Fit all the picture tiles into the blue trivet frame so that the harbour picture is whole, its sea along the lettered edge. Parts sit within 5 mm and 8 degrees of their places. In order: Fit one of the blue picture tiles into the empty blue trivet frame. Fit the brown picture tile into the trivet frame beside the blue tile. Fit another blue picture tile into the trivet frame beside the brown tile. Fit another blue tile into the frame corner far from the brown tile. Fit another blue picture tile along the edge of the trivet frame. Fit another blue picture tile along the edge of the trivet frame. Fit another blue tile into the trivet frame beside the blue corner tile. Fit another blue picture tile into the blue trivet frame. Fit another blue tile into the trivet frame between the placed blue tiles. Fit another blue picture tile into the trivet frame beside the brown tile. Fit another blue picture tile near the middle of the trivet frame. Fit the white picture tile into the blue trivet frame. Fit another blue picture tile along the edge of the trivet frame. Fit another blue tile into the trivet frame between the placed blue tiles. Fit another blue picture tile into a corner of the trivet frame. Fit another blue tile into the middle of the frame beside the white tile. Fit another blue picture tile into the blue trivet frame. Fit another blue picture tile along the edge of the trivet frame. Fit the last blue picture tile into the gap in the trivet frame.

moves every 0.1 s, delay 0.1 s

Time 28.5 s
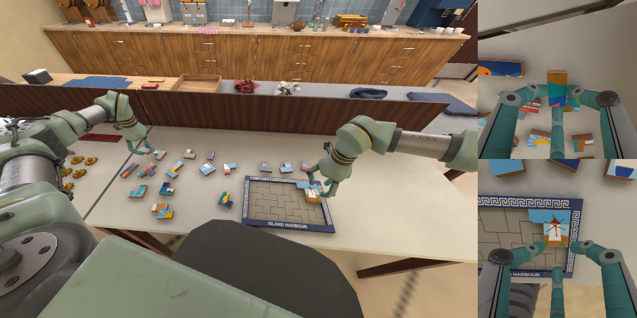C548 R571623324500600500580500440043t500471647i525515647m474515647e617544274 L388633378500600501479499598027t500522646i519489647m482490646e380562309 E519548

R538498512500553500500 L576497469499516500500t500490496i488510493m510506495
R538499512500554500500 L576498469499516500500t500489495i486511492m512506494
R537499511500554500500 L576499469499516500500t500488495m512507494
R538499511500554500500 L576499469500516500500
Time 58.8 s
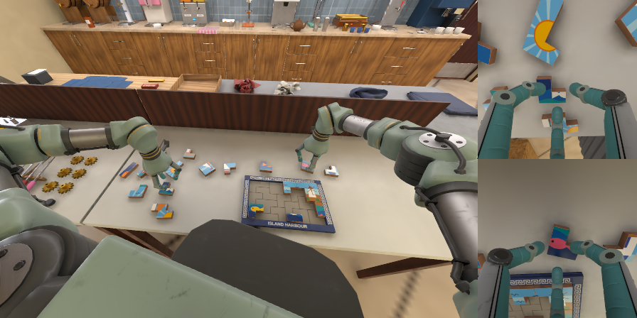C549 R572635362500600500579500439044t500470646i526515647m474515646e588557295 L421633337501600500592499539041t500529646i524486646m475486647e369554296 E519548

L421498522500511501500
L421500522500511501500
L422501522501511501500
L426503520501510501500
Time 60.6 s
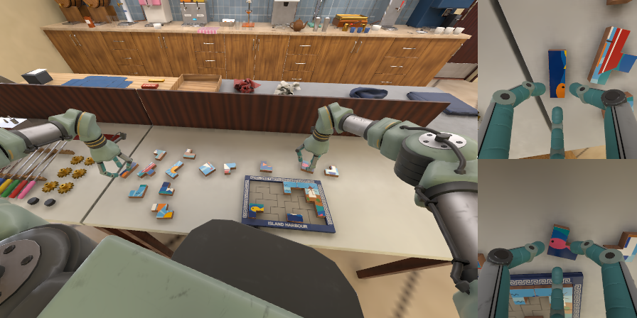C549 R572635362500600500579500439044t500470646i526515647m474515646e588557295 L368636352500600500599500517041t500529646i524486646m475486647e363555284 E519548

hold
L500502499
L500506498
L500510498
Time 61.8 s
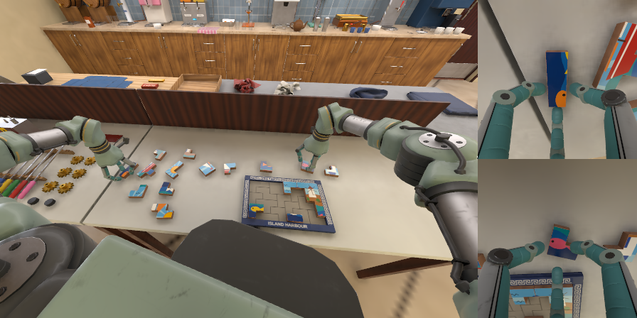C549 R572635362500600500579500439044t500470646i526515647m474515646e588557295 L368642351500600500599500517041t500529646i524486646m475486647e364556286 E519548

L501498499
hold
Lt500497500i497502500m505503499
Lt500496500
Li497502501m505503500
Lt500496500i497502500m504502500
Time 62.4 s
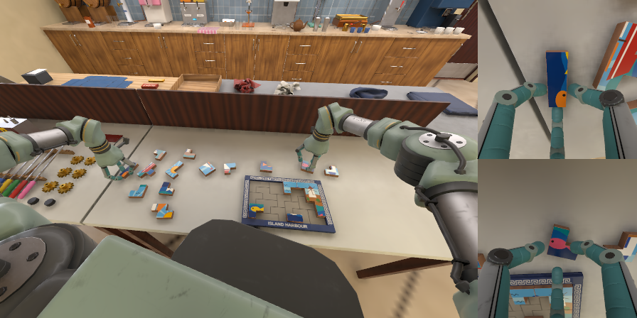C549 R572635362500600500579500439044t500470646i526515647m474515646e588557295 L368642351500600500599500517034t500525646i522487646m479488646e364556286 E519548

Lt500496500i496502500m504502500
Lt500496501i495503500m502501500
Lt500498499i496502498m504502498
Lt500494497i491506495m510506495
Lt500490495i486509492m515509492
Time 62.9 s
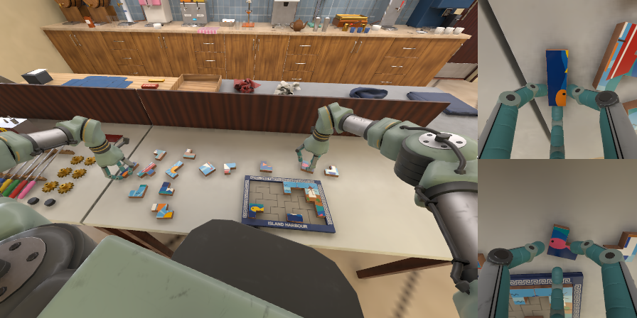C549 R572635362500600500579500439044t500470646i526515647m474515646e588557295 L368642351500600500599500517029t500523647i520488647m481489647e364556286 E519548

Lt500489495i486509493
L500497499
L501492499
L501486499
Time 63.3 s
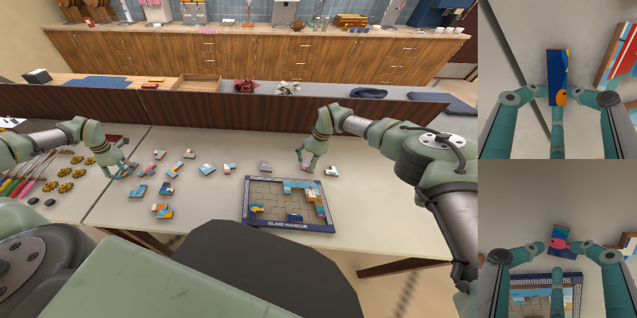C549 R572635362500600500579500439044t500470646i526515647m474515646e588557295 L368642351500600500599500517026t500522646i519489646m483491646e364556286 E519548

L503479498
L509475496501497500500
L531477490501490500500
L554483482500482500500
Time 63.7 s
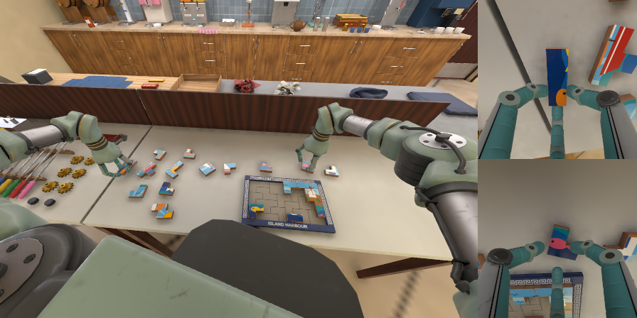C549 R572635362500600500579500439044t500470646i526515647m474515646e588557295 L369637351500600500598500518026t500522646i519489646m483491646e363555284 E519548

L572490477500477500500
L579495475500475500500
L581497475500473499500
Re497502502 L581498475500473499500e513499527
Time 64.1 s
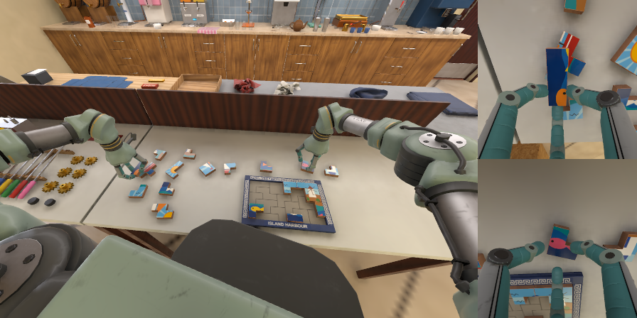C548 R572635362500600500579500439044t500470646i526515647m474515646e588557295 L391633345499600500591500541026t500522646i519489646m484491646e362554283 E519548

L580498474500473499500e517499534
L580498474500473500500e524499542
L580499474500472500500e531504548
L581499474500472499500e539506553
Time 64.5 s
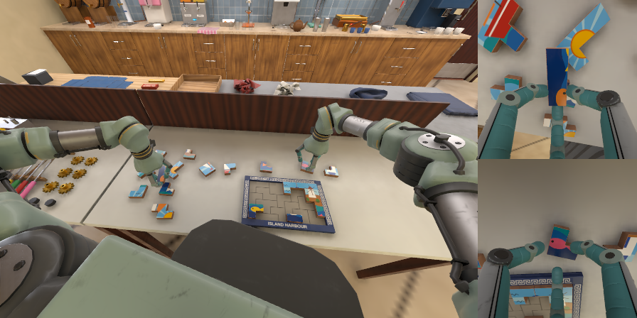C548 R572636362500600500579500439044t500470646i526515647m474515646e588557295 L420633336500600500573500569026t500522646i519489646m484491646e367554293 E519548

L581498474500472499500e548509556
L581498474500473499500e556511557
L580498475500473499500t500489495i487509493m512506494e564515555
L580499474500473499500e572519551
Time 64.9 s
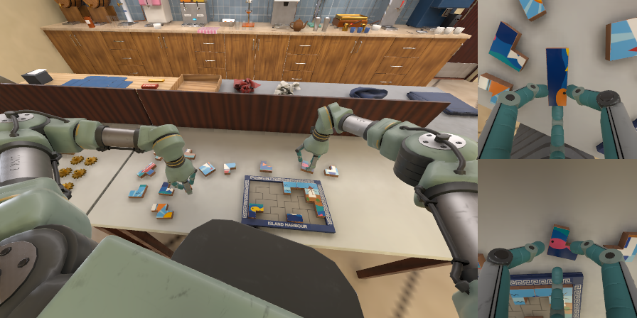C549 R572636362500600500579500439044t500470646i526515647m474515646e587557295 L449633327499600501545500589026t500522646i519489646m484491645e383557313 E519548

L581499474500472499500e579521546
L581498474500472499500
L581498474500473500500
L580498474499473500500
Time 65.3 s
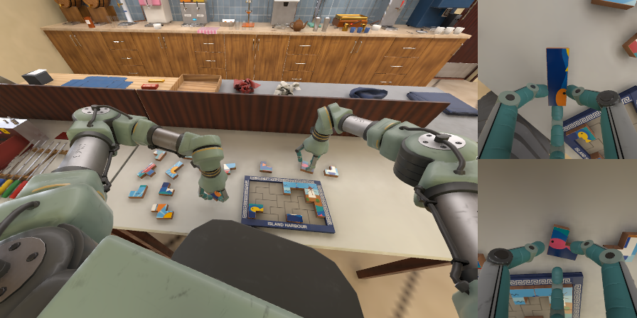C549 R571636362500600500579500439044t500470646i526515647m474515646e587557295 L478633318500600501513499599026t500522646i519489646m484490645e410564330 E519548

L581499474500473500500
L580501474500473499500
L575502475500475499500
L567503478500477499500
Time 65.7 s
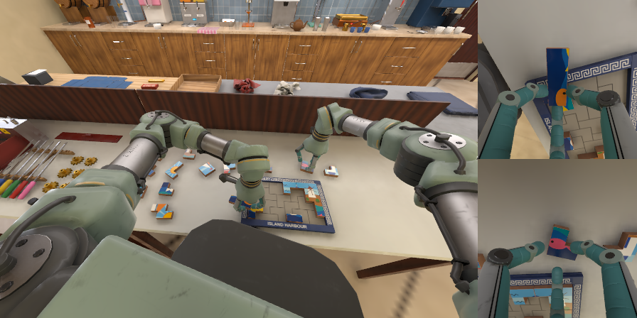C549 R571636362500600500579500439044t500470646i526515647m474515646e587557295 L507633310499600500480500598026t500522646i519489646m484490645e443572336 E519548

L548504484500484500500
L529504490501490500500i487510493
L512502495m511507494
hold
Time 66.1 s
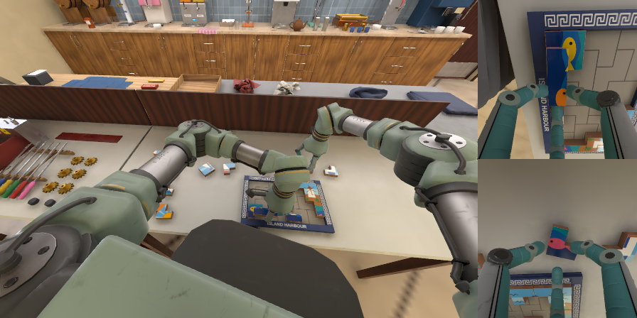C549 R571636362499600500579500439044t500470646i526515647m474515646e587557295 L526635304499600500458500591026t500522646i519489646m484490645e463577333 E519548

L499499499500500499500
hold
hold
hold
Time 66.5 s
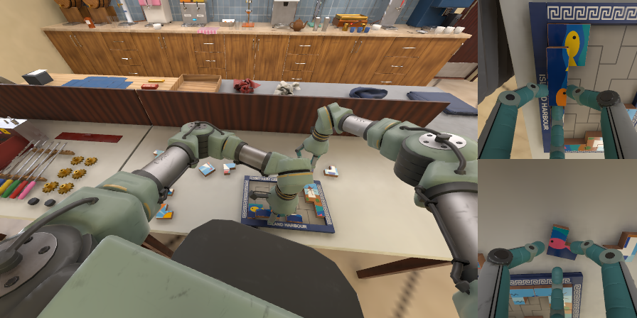C549 R571636362500600500579500439044t500470646i526515647m474515646e587557295 L528635303500600500457500590026t500522646i519489646m484491645e465577333 E519548

hold
L498499500
Li487510493m510507495
hold
hold
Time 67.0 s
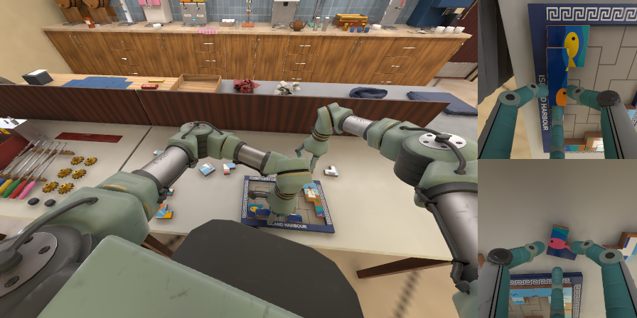C549 R571636362500600500579500439044t500470646i526515647m474515646e587557295 L527635303500600500457500590026t500522646i519489646m484491645e464578333 E519548

R500502498 L501501499500499501500
R500506497500499499500 L503503498501499501500
R499510497 L503504498
R499511498 L501503499
R499510499 L499503499
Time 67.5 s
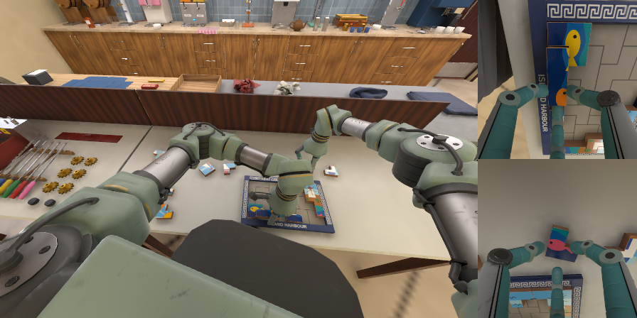C549 R571638362500600500579500439044t500470646i526515647m474515646e587558295 L528637303499600501456499590026t500522646i519489646m484491645e466578332 E519548

R499508499 L499503499
R499505498 L499504499
R500503498 L499504500
R500500498 L499504499
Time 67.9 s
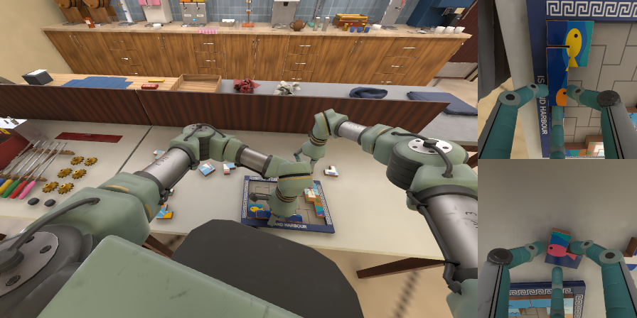C549 R571642362500600500580500439044t500470646i526515647m474515646e585561296 L528638303499600501456499590026t500522646i519489646m484491645e465579332 E519548

L499503499
L498501499
L497500499
L497499499t500488495i487511493m510506496
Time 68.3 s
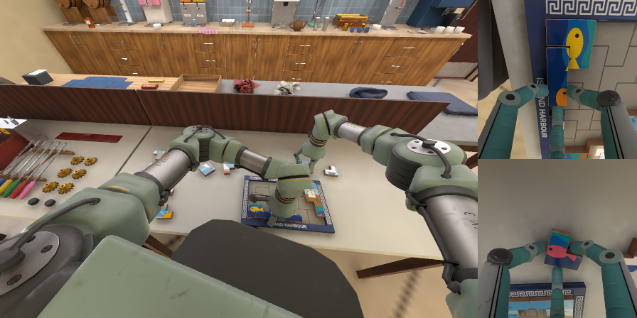C549 R571642362500600500579500439044t500470646i526515647m474515646e585561296 L528640303499600501456499590026t500522646i519489646m484491645e465580332 E519548

hold
hold
hold
Rt500504500i495497500m504498500 Lt500494498i493506497m505503498
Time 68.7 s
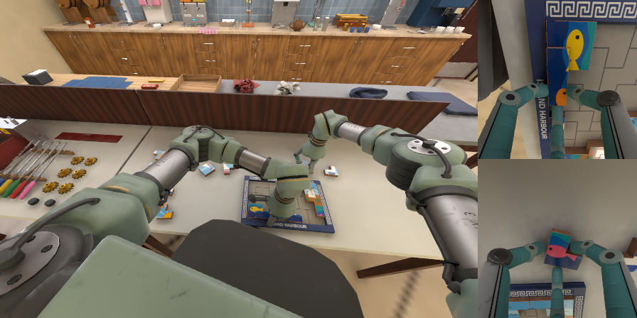C549 R571642362500600500579500439044t500470646i526515647m474515646e585561296 L527640303499600501456499590026t500522646i519490646m484491646e465580332 E519548

Lt500499500i499500500m500501500
Rt500504500i495497500m504498500 Lt500501500i501499500m499499500
Rt500504500i495497499m504498500 Lt500502500i502499500m498499500
Rt500504500i495497500m504498500 L499499499t500503499i503499499m497498499
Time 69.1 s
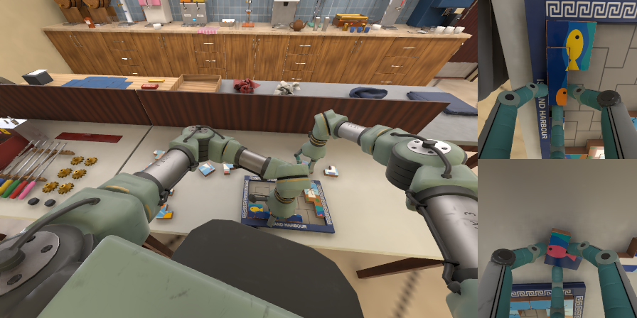C549 R571642362500600500579500439035t500474646i521512647m477513647e585561296 L527640303499600501456499590029t500524646i521488646m482490646e465580332 E519548

Rt500501500i497498499m503499499 Li503499500
Rt500506497i491495496m508495496 Lt500502500m495497500
Rt500510495i486492492m514492493 Li501499501
R499496498t500512495i485491492m515492493 L499497499t500501501m496498501
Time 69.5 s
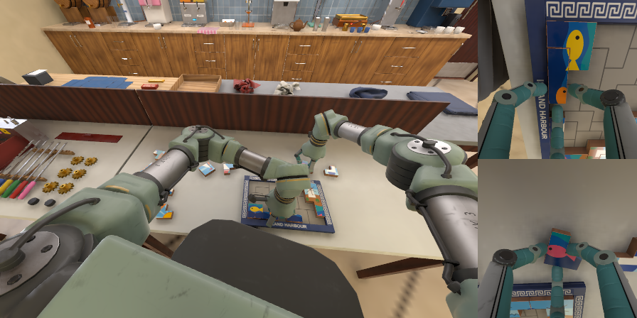C549 R571642362500600500579500439031t500476646i519511647m479512646e585561296 L527640303499600501456499590036t500527646i523487646m479488646e465580332 E519548

R499490498t500511496 L499493499i501499500
R499482497 L498487499i501499500
R499476494 L495483500
R497477483500498500500 L484483503500497500500
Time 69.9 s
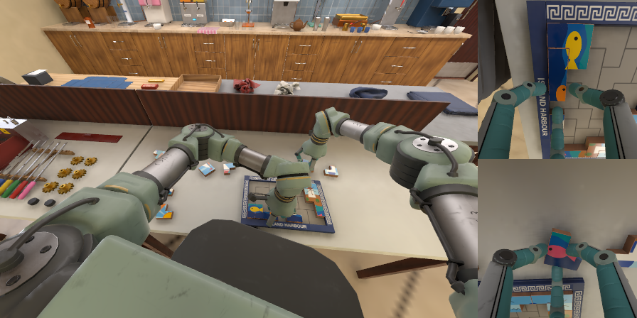C549 R571639361500600500579500439030t500476646i519511646m479512646e586559295 L527637303499600501456499590039t500527647i524486646m476486647e465579332 E519548

R495482467500495500500 L467487508500493500500t500501500
R493488452500493500500 L452491511500490500500
R491492439500491500500 L438494515500488500500
R489495429500490501500 L428497518500486500500
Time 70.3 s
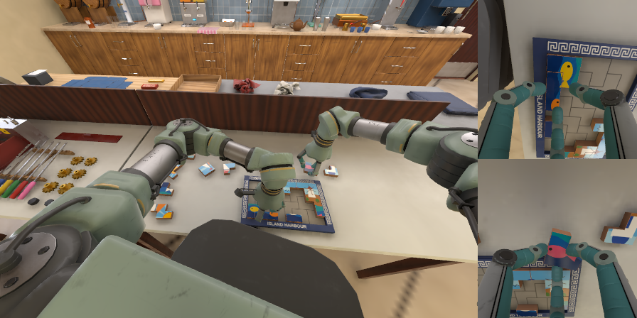C549 R570633350501600500583500444030t500476646i519511646m479512646e597552290 L515633306499600501449499586040t500528647i524486646m476486647e455576335 E519548

R487498421499489501500 L419498520500484500500
R486500417499488500500 L416499521500483500500
R487501419499488500500 L414499521500483500500
R488503424499489500500 L414499521499482500500
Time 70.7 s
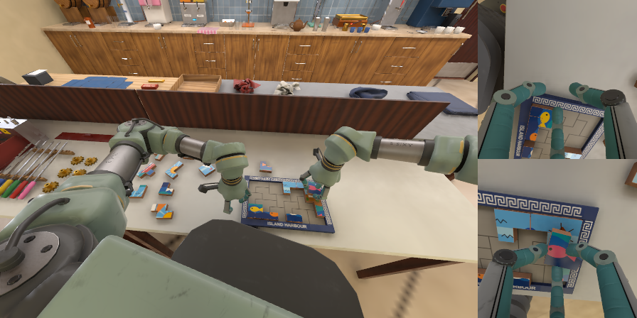C549 R566633322500600501590500456030t500476646i519511646m479512646e612547278 L486633314500600501433499574040t500528647i524486646m476486647e423575333 E519548

R491503440499492501500 L414499521500482500500
R494504460499494500500 L414499521500482501500
R497503480 L414500522500483501500
R499502492 L414501522500483500500
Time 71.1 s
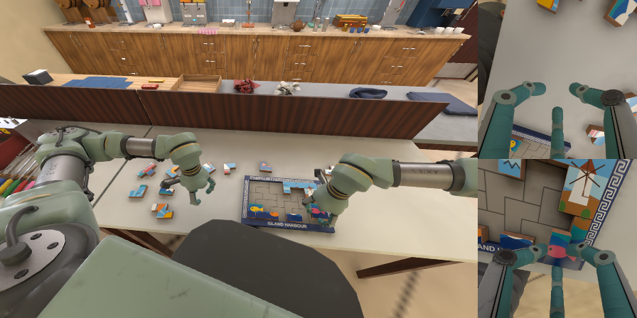C548 R563634303500600501594500466030t500476646i519511646m479512646e620548271 L455633322500600500418500557040t500528647i524486646m476486647e389570317 E519548

L417502521500483500500
L423504519501484500500
L440505514501488501500
L461505509500492501500
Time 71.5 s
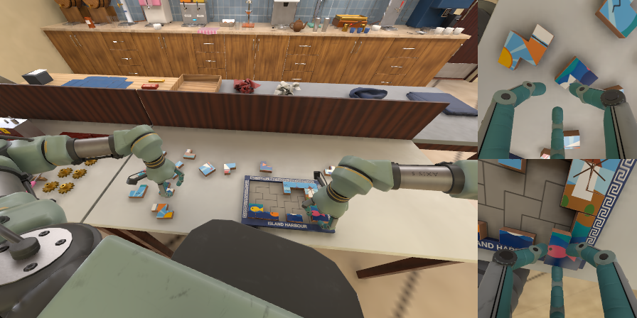C548 R563635302500600500594500466030t500476646i519511646m479512646e620548271 L426635329501600500408501539040t500528647i524486646m476486647e369561295 E519548

L481504504500496500500
hold
hold
hold
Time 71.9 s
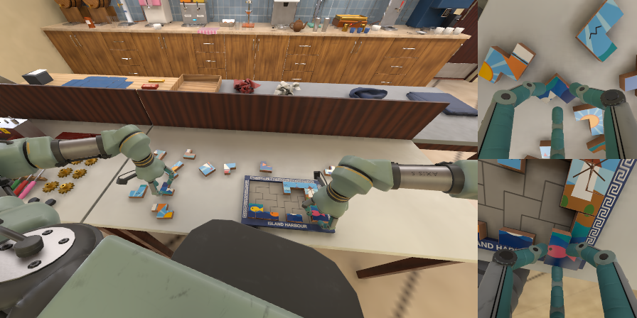C548 R563635302500600500594500466030t500476646i519511646m479512646e620548270 L419636331501600500406501534040t500528647i524486646m476486647e365558289 E519548

hold
hold
hold
R501499499 L502498498
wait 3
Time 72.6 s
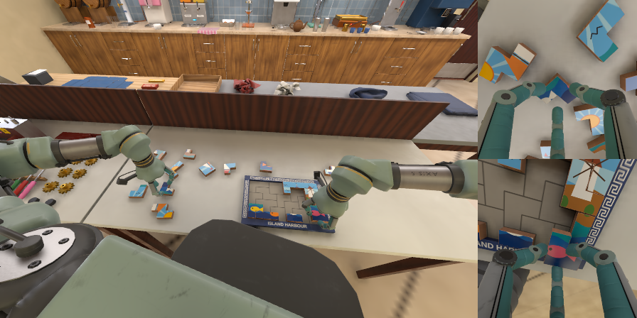C548 R563635302500600500594500466030t500476646i519511646m479512646e620548270 L419636331500600500406500534040t500528647i524486646m476486647e365558289 E519548

R502501499500500501500 L500502498t500501500i501499500m498499500
R502503499 L500507498
R502504499 L499511498t500501500i501499500
R501504499 L500511498
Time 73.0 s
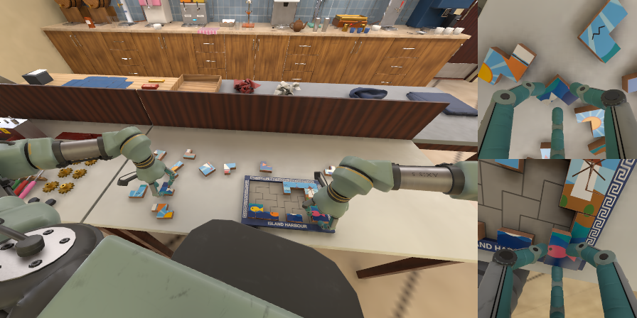C548 R564636302500600500594500466030t500476646i519511646m479512646e620549270 L419638331500600500406500535042t500529647i525486647m474486647e365559289 E519548

R501504500 L500510499
R500504499 L500508499
R501503499 L500505499
R501501498 L501502499
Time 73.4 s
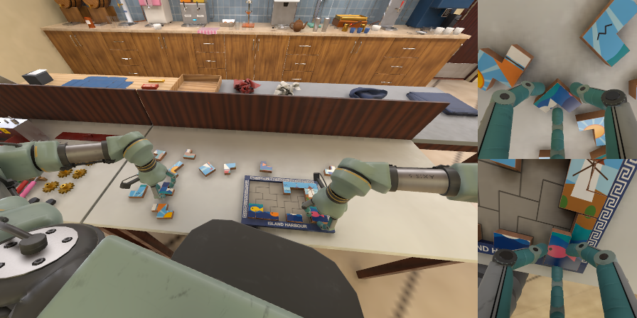C548 R564638302499600500594500466030t500476646i519511646m479512646e620550270 L419642331500600500406500535043t500529647i525485647m474485647e365560290 E519548

hold
R501499498
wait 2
Rt500506498i493495497m507496497 Lt500495500i496502500m504502500
Rt500499500i499500500m501500500
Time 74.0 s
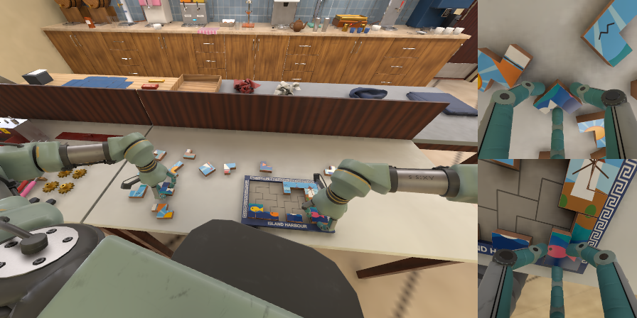C548 R564638302499600500594500466030t500476646i519511646m479512646e620550270 L419643331500600500406500535043t500529647i525485647m474485647e366560290 E519548

Rt500499500i501501500m499501500 Lt500495500i496503500m504502500
Rt500498500i502501500m498501500 Lt500495500i496503500m504502500
Rt500497500i503502500m497502500 Lt500495500i496503500m504502500
Lt500498499i498501499m502501499
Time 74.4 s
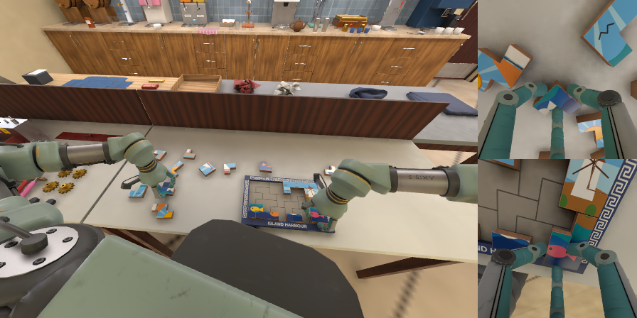C548 R564638302500600500594500466035t500474646i521512647m477513646e620550270 L419642331500600500406500535034t500524647i522488647m478487647e366560290 E519548

Ri504502500 Lt500495498i493504497m507504497
Rt500499500m499501500 Lt500490496i487507494m513508494
Lt500487494i484509492m515509492
Rt500499500
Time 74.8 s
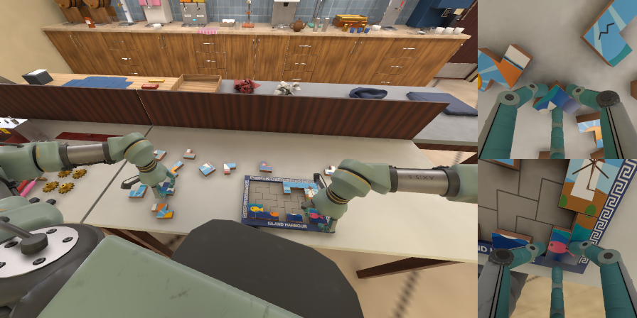C548 R564638302500600500594500466041t500471646i525514647m475514646e620550270 L419643331500600500406500534030t500522647i520488646m479488646e366560290 E519548

R501497499 L500495498t500489495i486508493
R501494499 L500490498
R501490499 L502483498500501501500m514509493
R501487500500502500500 L505477498500503501500
R506487507501512500500 L520476496500513500500
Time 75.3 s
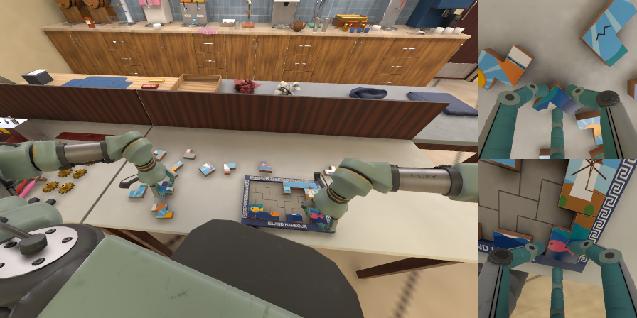C548 R564637302500600500594500466042t500471646i525515647m475514646e621549270 L419640331500600500406500535030t500522646i520488646m480488646e365560290 E519548

R514489518501528500500 L544480492500528500500e517507528
R522493528500542500500 L567487488500543500500
R526497533500550500500 L580493486500552500500
R527498535500553500500 L584497485500554500500
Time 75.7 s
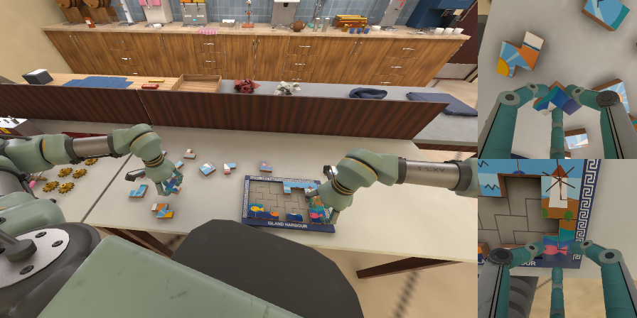C548 R568633308500600500581501441042t500471646i525515647m475514646e622549269 L432633329500600500420500560030t500522646i520489646m480488646e371561298 E519548

R527499536500554500500 L584499484500555500500
R526499535500554500500 L584498483500555500500
R526499535500554500500 L583498483500555500500e581506554
R526499535501554499500 L584498484500555499500e588499547
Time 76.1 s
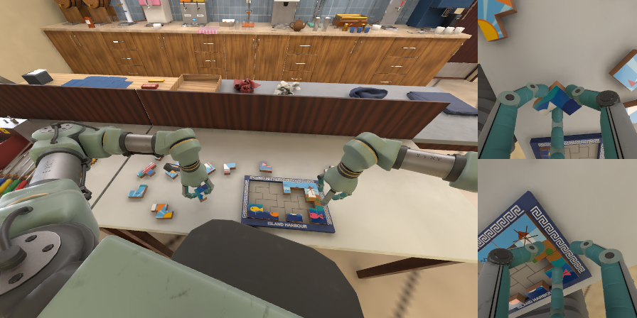C549 R577632321499600500526500403042t500471646i525515647m475514646e621552269 L462633323500600500477500597030t500522646i520489646m480488646e392568319 E519548

R526498535501554499500 L584498485500555499500
R526499535500554499500 L584498484500555499500
R526498535500553500500 L583498484500555500500
R526499535500553500500 L583499484500555499500
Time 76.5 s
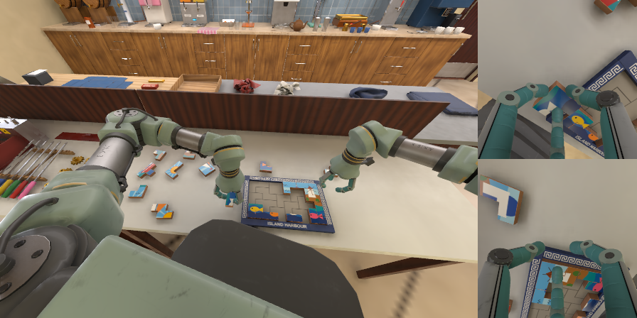C549 R587633334500600500459500409042t500471646i525515647m475514646e617556272 L492633318500600500545500589030t500522646i520489646m480488646e424567335 E519548

R525500535501554499500 L583499484500555499500
R525502534501552499500 L583499483500555499500
R522504532500549499500 L583499484500555499500
R518505525500539500500 L580501485500553499500
